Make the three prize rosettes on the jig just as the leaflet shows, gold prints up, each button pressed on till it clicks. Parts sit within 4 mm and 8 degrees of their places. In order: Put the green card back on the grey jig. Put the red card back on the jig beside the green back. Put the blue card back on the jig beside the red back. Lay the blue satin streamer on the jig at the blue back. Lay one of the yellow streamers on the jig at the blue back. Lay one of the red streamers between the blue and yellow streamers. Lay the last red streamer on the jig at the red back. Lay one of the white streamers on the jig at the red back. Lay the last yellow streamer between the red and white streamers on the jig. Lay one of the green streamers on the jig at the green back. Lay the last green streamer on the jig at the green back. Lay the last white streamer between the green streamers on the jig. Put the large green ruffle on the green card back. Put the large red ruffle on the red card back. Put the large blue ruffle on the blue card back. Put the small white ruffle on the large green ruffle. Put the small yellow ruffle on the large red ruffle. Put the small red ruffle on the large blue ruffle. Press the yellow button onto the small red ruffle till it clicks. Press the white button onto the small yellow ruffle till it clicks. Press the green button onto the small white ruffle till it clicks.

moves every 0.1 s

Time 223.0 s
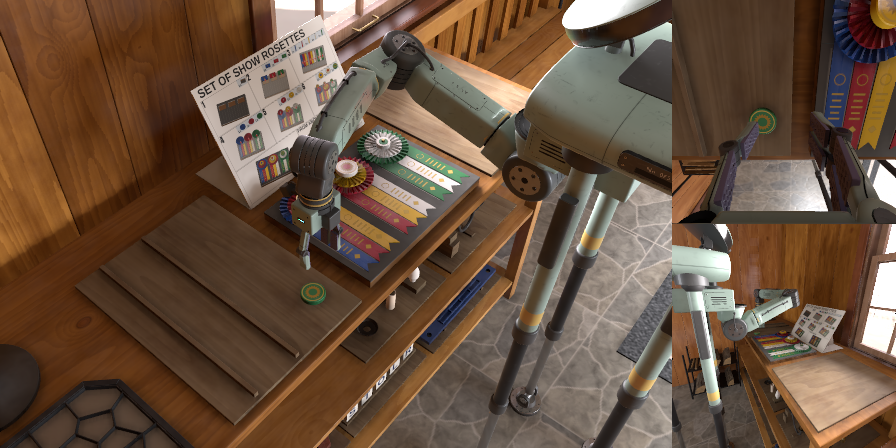C546 R492758477500600501565499576064e532699557

R493527468e482512476
R497528486e490513490
R499518497
R500508500
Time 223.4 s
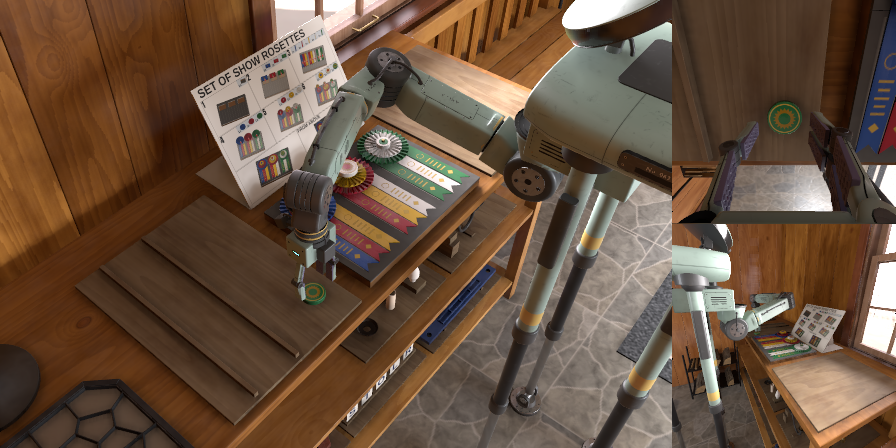C546 R490768468500600501565499576064e526704550

hold
hold
hold
R499508502
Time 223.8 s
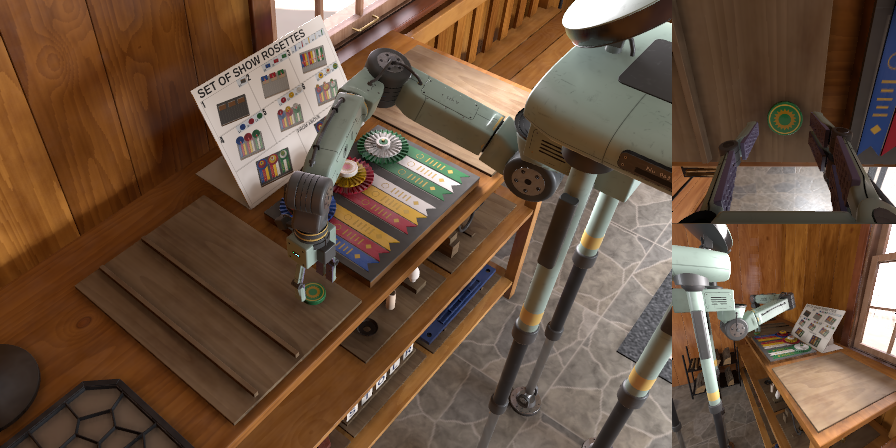C546 R490768468500600500565500576064e526704550

R499515502
R499518502
R500515501
R500509500
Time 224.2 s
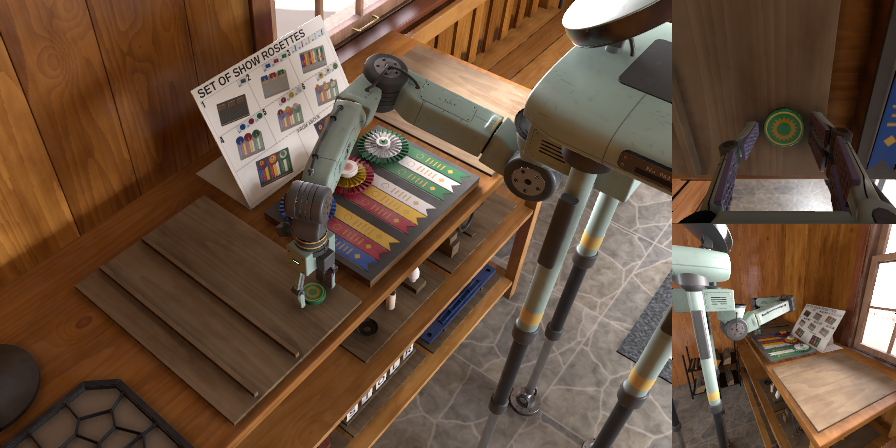C546 R489775469500600500565500576064e526707551

R500503500
hold
R500500500500500500476
hold
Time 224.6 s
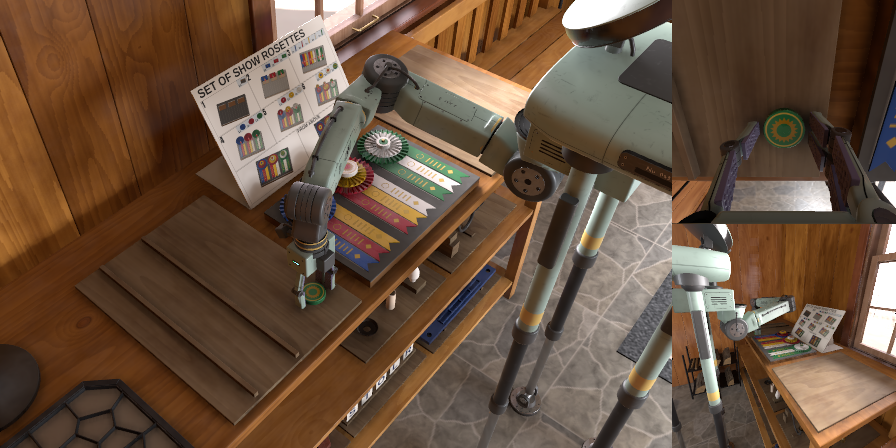C546 R489775468500600500565500576060e526708551

hold
hold
hold
hold
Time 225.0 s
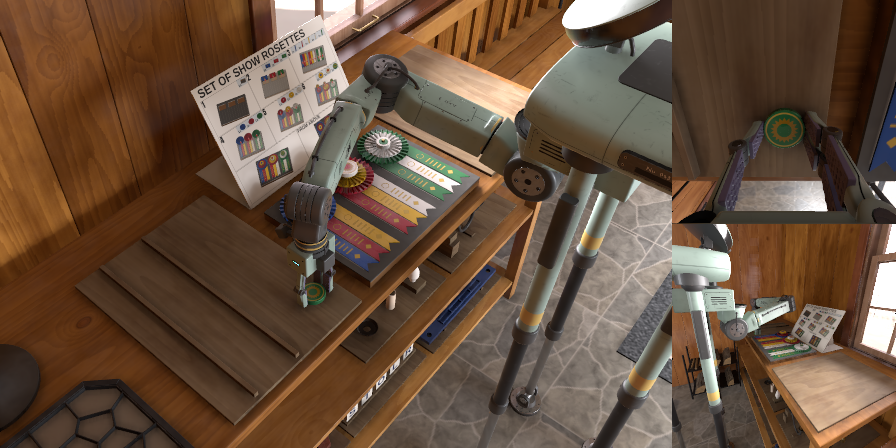C546 R489775468500600500565500576050e525708551

hold
hold
hold
hold
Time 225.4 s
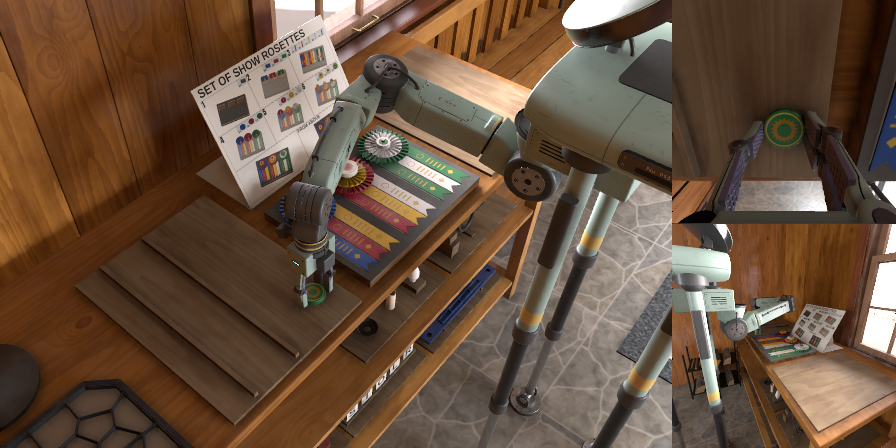C546 R489775468500600500565500576050e525708551

R500484500e503490500
R501468502e506482500
R504456511e512479509
R508458523e515490520
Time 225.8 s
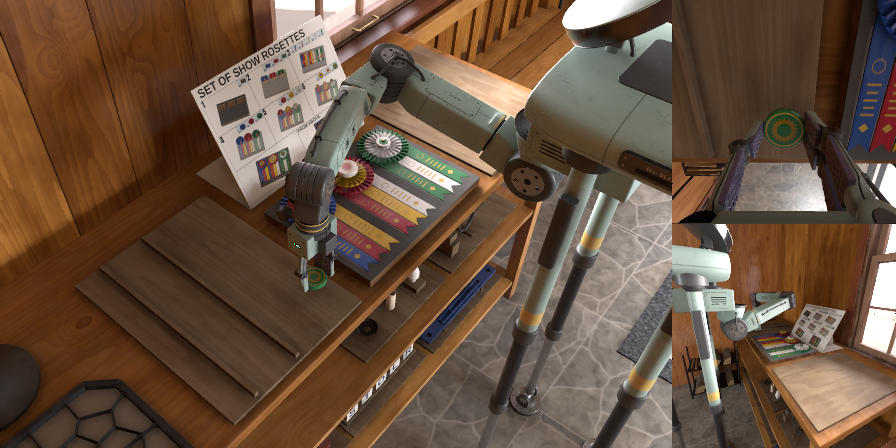C546 R490762471499600500565500576050e528702552

R513471538e519503534
R518487550e526508544
R520497556e533507548
R521500556e537506545
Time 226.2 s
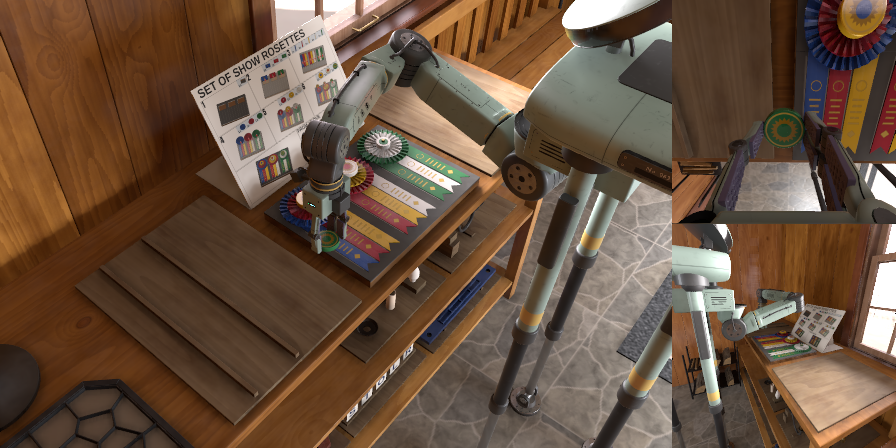C546 R498756491499600500565501576050e538704568

R521501557e541505543
R521501557e545504541
R520500556e549500537
R520501555e550502533
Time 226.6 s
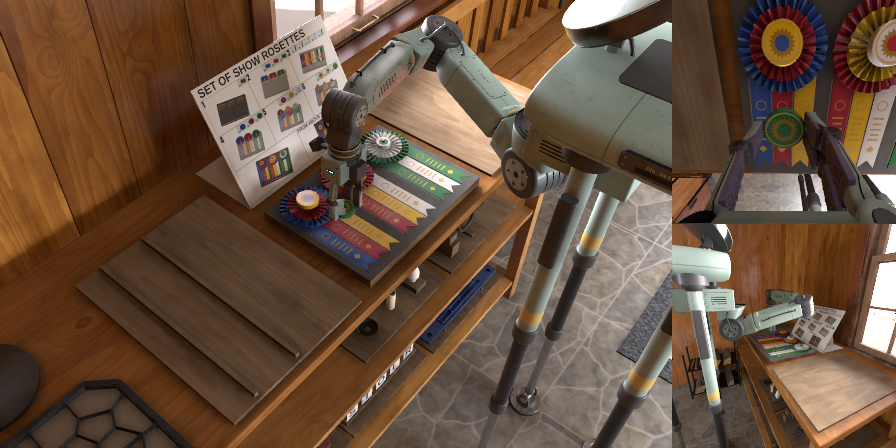C546 R506756514500600500565501576050e557705585

R520501555e550507529
R520500555e550511526
R521500556e552513523
R520500555e551513519
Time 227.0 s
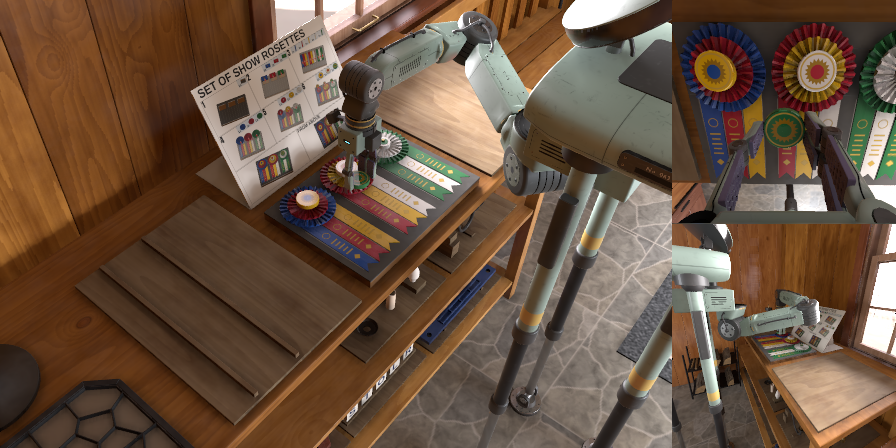C546 R515756537500600500565501576050e578709596

R520501555e550513515
R520500555e551506510
R520500555e550503506
R520500555e550495501
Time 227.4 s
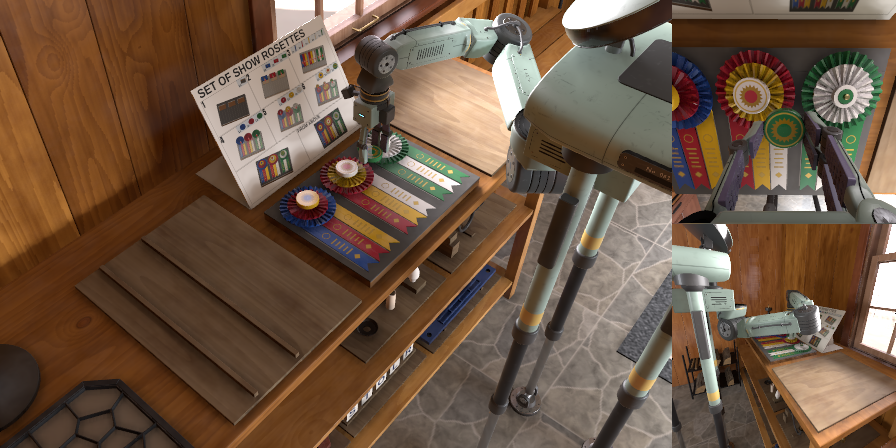C546 R523756560500600500565500576050e599713601

R520501556e549492498
R519502553e542497497
R514511538e528507499
R508518523e515513501
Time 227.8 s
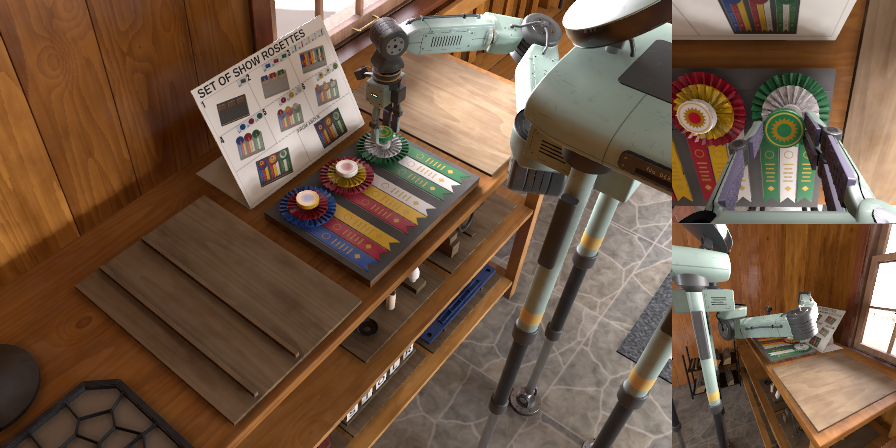C546 R530759578500600499565500576050e616713600

R503515509e507508501
hold
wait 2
R500500500
hold
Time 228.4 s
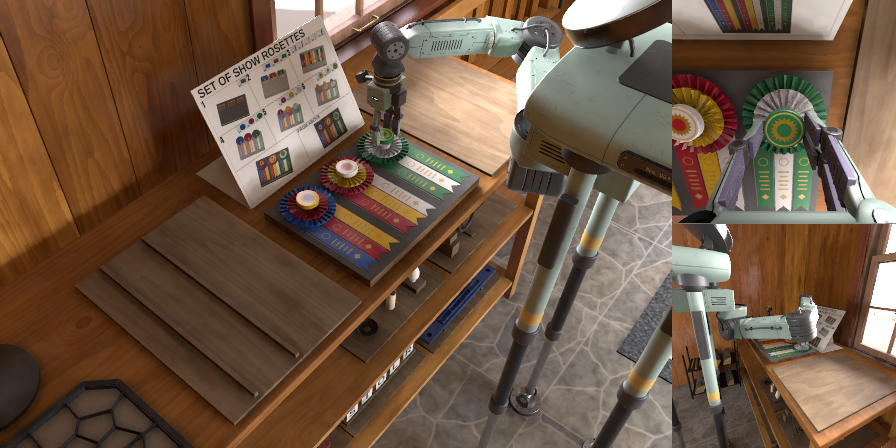C546 R531762580500600500565500576050e618715600

hold
R500501500
R500503500
R500505500
R499506500
